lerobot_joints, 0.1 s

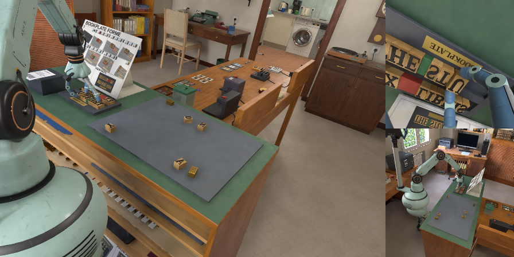R joints 49 39 91 3 41 -50, 343 -446 898, -1 -10 -99, 100 -2 0, 93, tips 0 -111 126, 23 13 147, -23 13 147. Torso joints 276. Base. Camera -586 164 1412, 43 -74 -51, -81 -57 14
{"j1.pos": 49.2, "j2.pos": 38.9, "j3.pos": 90.7, "j4.pos": 2.7, "j5.pos": 41.1, "j6.pos": -49.5, "grip.pos": 66, "thumb_x.pos": 0.0, "thumb_y.pos": -111.4, "thumb_z.pos": 126.2, "index_x.pos": 22.7, "index_y.pos": 13.1, "index_z.pos": 147.3, "middle_x.pos": -23.0, "middle_y.pos": 13.1, "middle_z.pos": 147.5, "t1.pos": 275.8, "forward.pos": 0.0, "left.pos": 0.0, "turn_left.pos": 0.0}

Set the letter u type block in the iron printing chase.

{"j1.pos": 50.7, "j2.pos": 41.5, "j3.pos": 86.2, "j4.pos": 6.7, "j5.pos": 47.1, "j6.pos": -53.8, "grip.pos": 55, "thumb_x.pos": 0.0, "thumb_y.pos": -111.3, "thumb_z.pos": 126.2, "index_x.pos": 15.3, "index_y.pos": 11.7, "index_z.pos": 145.2, "middle_x.pos": -15.5, "middle_y.pos": 11.7, "middle_z.pos": 145.3, "t1.pos": 275.8, "forward.pos": 0.0, "left.pos": 0.0, "turn_left.pos": 0.0}
